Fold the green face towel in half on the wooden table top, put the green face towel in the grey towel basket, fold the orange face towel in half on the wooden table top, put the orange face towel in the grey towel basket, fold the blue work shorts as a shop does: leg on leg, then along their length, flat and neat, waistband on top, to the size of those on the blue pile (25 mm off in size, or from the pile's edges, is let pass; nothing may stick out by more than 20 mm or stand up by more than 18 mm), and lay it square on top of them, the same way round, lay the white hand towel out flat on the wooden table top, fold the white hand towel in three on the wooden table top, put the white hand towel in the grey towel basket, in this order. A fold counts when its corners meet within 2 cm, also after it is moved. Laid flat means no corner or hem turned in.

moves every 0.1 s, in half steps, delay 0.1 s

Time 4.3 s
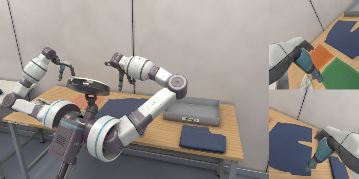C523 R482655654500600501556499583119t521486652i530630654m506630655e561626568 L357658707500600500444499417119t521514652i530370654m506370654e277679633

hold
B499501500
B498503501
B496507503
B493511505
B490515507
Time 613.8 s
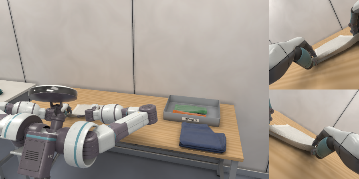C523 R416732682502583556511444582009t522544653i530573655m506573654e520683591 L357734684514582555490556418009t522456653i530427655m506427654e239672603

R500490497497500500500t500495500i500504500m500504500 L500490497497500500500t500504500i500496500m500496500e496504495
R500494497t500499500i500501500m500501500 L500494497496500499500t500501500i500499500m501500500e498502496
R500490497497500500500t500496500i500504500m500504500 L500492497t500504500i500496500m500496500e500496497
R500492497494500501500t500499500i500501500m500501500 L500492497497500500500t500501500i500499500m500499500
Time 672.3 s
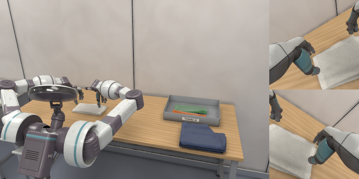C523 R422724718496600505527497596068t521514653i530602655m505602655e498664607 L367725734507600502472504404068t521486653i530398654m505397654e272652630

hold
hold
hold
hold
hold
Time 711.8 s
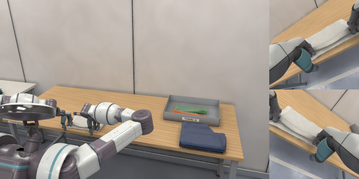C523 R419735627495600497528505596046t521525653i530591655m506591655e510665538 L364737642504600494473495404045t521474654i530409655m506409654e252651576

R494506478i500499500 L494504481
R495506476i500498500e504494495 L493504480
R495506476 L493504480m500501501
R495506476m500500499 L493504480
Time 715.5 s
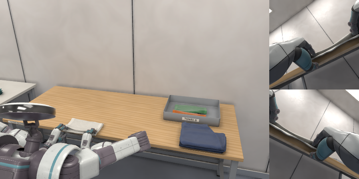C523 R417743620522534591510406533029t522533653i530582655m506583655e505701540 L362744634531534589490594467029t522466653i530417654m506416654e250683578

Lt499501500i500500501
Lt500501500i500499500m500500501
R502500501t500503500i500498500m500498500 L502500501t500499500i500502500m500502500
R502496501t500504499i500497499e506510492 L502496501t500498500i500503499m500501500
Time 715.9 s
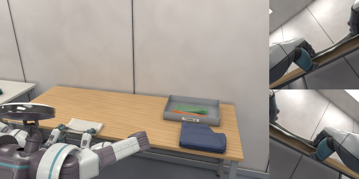C523 R417743619522534591510406533030t521533653i530583655m506583655e505702540 L362744633531534589490594467030t521467653i530417655m506416655e251684579

R500494503t500501500i500499500e511518485 L500494503t500493499i500506499m500502499
R502494501t500503500i500497500m500496500e509520484 L499494502t500499500i500502500m500503500
R502494501t500502501i500497501m500495500e508516486 L499494502t500497500i500503500m500505500
R499494502i500496500m500495500e508518486 L502494501t500499501i500503501
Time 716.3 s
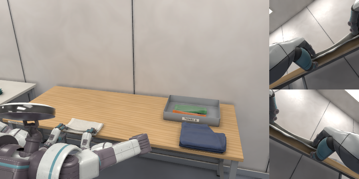C523 R417741620523535591510406533024t521536653i530580654m506580655e506704538 L362743634530534589490594467022t522463652i530421654m506419654e250683579

R500494503t500504500i500495500m500495500e508518486 L502494501m500505500
R500494503t500505500i500495500m500496500e508518486 L502494501t500497500i500504500m500505500
R502494501t500505500i500495500m500495500e505512489 L500494503t500496500i500506500m500505500
R500492503t500504500i500495500 L500494503t500495500m500505500
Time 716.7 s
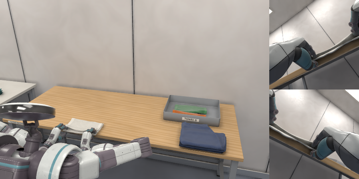C523 R417740620523535591510406533013t522540653i530574655m506574655e507708535 L362742634530534589490594467015t522461653i530425655m506425654e250683578

R500494503t500504500i500494500m500495500 L499494502i500505500m500505500
R500496503t500505500i500495500m500495500 L500494500t500496500i500506500m500505500
R502496501i500494500m500495500 L502496501t500495500i500506500m500505500
Rt500505500i500494500m500495500 L502498501i500506500m500505500
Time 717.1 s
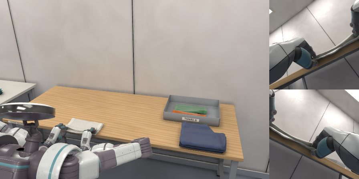C523 R417739621523534591509406533003t522545653i530568655m506568655e508708535 L362741634530534589490594467004t522456653i530432655m506431654e250682578

Rt500506499i500493499m500494499 Lt499495500i500507499m500505500
Rt500507499m500494499 Lt499494500m500505500
Rt500509497i500493497m500497498 Lt500494499m500505499
Rt501516495i500489496m500495497 Lt501489497i500509497m500503499
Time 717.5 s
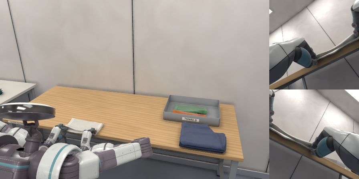C523 R417739621522534591509406533000t522544654i530565656m506565656e508708535 L363741634530534589490594467000t521455655i530435656m506436655e250682578

Rt502523492i499484494m501492496 Lt501482494i499514495m500506497
Lt502477492i499517494m501507497
hold
Rm500493496
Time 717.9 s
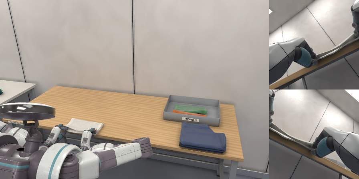C523 R417739621522534591509406533000t522545654i530564655m506564655e508708535 L363741634530534589490594467000t522454654i530436655m506438655e250682578

R500496500497500500500 L500496500498500499500
R500488497494500501500 L499486502494500501500
R501476498490500503500 L499474502490500503500
R501464498486500505500e512472497 L500464503486500505500
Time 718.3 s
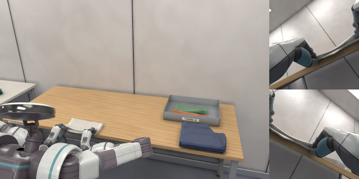C523 R417737620522537590510407536000t522545654i529564655m506564655e509707534 L362739635530537588490593465000t522453654i531436655m506439655e249681578

R502458501484500505500e514464498 L502458504484500505500
R503458502482500504500e515464496 L501456506482500504500
R504460505482500504500e514466495 L501458506482502504500
R502460507481500506500e510464497 L502458507481502506500
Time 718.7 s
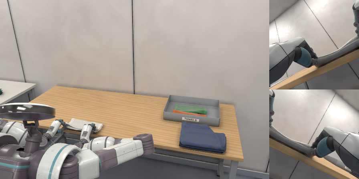C523 R418730621521548585513412546000t522545654i529564655m506564655e511701534 L363731635529548583487588454000t522453654i531436655m506439655e244674574

R502462507484500505500e510466497 L503460510481500506500
R502468507484500505500e510470497 L503466510484500505500
R502474507486500505500e507476498 L503472510488500503500
R502480507490500503500 L502480507490500503500
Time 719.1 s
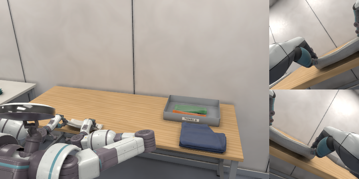C523 R418723622519558579516418555000t522545654i529564655m506564655e513694533 L363725637527558577484582445000t522453654i531436655m506439655e241666570

R502488504494500501500 L502488504494500501500
hold
hold
hold
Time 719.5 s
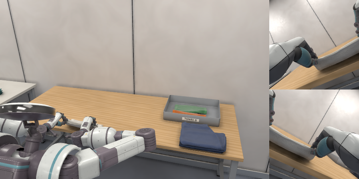C523 R418721623518562576517421559000t522545654i529564655m506564655e514692533 L363722638527561574483579441000t522453654i531436655m506439655e240663569

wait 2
R501488506497500500500 L501486506496500502500
R502472514493500502500 L503472512493500502500
R506454522490500503500e504462501 L506454519490500503500m500505497
R510444524488500503500e506452499 L507444525488500503500
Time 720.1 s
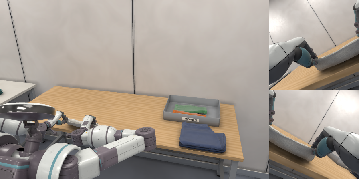C523 R419718624518564575518423561000t522545654i529564655m506564654e514690533 L364719639526563573483578439000t522453654i531436655m506439655e240661568

R508436526486500505500e507450498 L507436528486500505500
R507436525486500505500e503452500 L507436525485500504500
R508438523486500505500e504454498 L506436522485500504500
R508436523486500502500e504454498 L506434522485500504500
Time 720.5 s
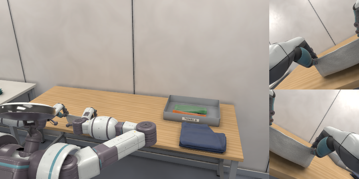C523 R420708628516570570520429567000t522546654i529564655m506564654e515680533 L365709644524569568481572433000t522453654i531436655m506439654e240652566

R507434520488500503500e501456498 L506434519488500503500
R506436519490500503500e501458498 L507436518490500503500
R505436516490500503500e498458499 L505436516493500502500
R504436518493500502500e498460499 L505434516493500502500
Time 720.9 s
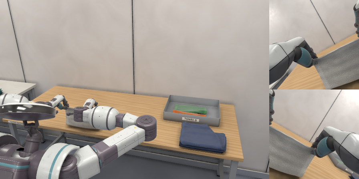C523 R422694633514577562521436574000t522546654i529564655m506564654e515671533 L366695648523577560479564426000t522453654i531436655m506439654e241642563

R504434518493500502500e497466500 L504434515493500502500
R505436516494500501500e494464501 L504436515493500502500
R504434515494500501500e494464501 L504436515494500501500
R504434515496500502500e493460500 L504432515494500501500
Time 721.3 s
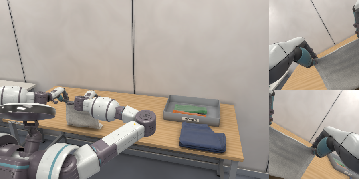C523 R422682636513580558522440577000t522546654i529564655m506564654e514663533 L367683651521580557478560423000t522453654i531436655m506439654e243633560

R503434512494500501500 L503434512494500501500
R505434511493500502500 L505434511493500502500
R504434508493500502500 L504434508493500502500
R504436508496500502500e490464500 L502432507494500501500e508474489
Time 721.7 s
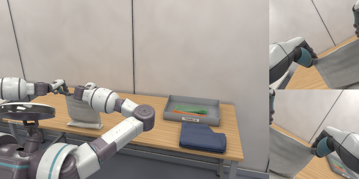C523 R423667639512583554523444580000t522546654i529564655m506564654e512656533 L368668654521583552477556420000t522453654i531436655m506439654e245624558

R501434506496500502500e488460499 L500434503496500502500e511462481
R499434502e488464499 L497436500496500502500e514458478
R500432497497500500500e487466501 L500432497496500502500e511462478
R501434498497500500500e488466499 L500434497
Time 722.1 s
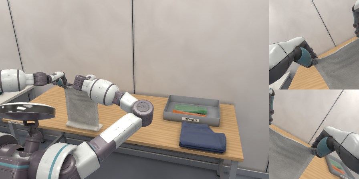C523 R423653640511585552524447582000t522546654i529564655m506563654e510648533 L368654655520585549477553418000t522453654i531436655m506439654e248616554

R500434497497500500500 L500436497497500500500
R500436497497500500500 L498436496497500500500
R498434493497500500500 L499436494497500500500
R498434493496500502500e484462498 L499432492497500500500
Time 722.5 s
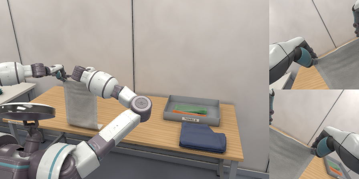C523 R423639639511586550524449583000t522546654i529564655m506563654e507642533 L368641654519586547476551417000t522453654i531436655m506439654e249611550

R497432490e482460497 L497434490496500502500
R497436490497500500500e485466497 L497436488496500502500
R497442490497500500500e484468498 L497442488
R497448490497500500500 L497448490
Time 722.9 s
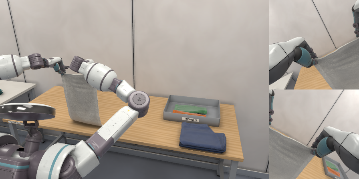C523 R423626637510587548524452584000t522546654i529564655m506563654e504634533 L367627652518588545476548416000t522453654i531436655m506439654e251606547

R497460490 L496460492497500500500
R498474493 L498474493
R500488497 L500486497
R500496500
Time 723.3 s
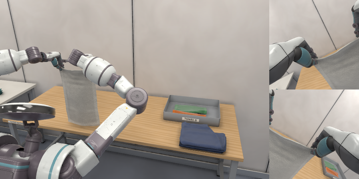C523 R422617635509588546524453585000t522546654i529564655m506563654e502630533 L366618650518588543476547415000t522453654i531436655m506439654e252603545

hold
hold
hold
hold
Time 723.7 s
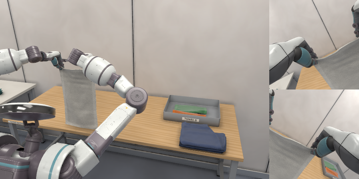C523 R422617635510588546524453585000t522546654i529564655m506563654e502629533 L367618650518588543476547415000t522453654i531436655m506439654e252602545

hold
hold
hold
hold
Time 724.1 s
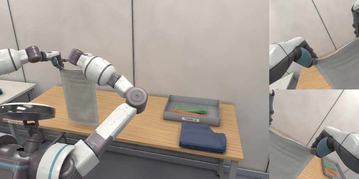C523 R422617635510588546524453585000t522546654i529564655m506563654e502629533 L367618650518588544476547415000t522453654i531436655m506439654e252602545

hold
hold
hold
hold
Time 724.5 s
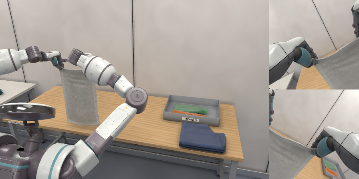C523 R422617635510588546524453585000t522546654i529564655m506563654e502630533 L367618650518588544476547415000t522453654i531436655m506439654e252602545

hold
hold
hold
hold
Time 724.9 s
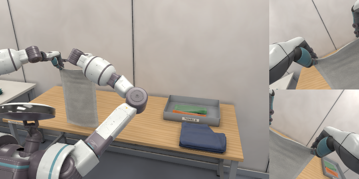C523 R422617635510588546524453585000t522546654i529564655m506563654e502630533 L367618650518588543476547415000t522453654i531436655m506439654e252602545

hold
hold
hold
hold
